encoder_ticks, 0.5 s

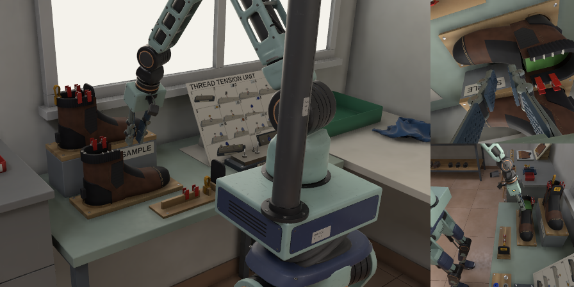R joints -14 29 -1 114 -14 15 24, 568 109 204, 38 2 -92, -4 100 0, 22. Torso joints 432. Base. Camera -682 748 757, 74 -55 -38, -58 -81 3
1887,2384,2038,3343,1890,2219,2317,22,432,0,0,2048

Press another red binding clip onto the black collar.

1968,2407,2017,3513,1860,2025,2264,22,432,0,0,2048
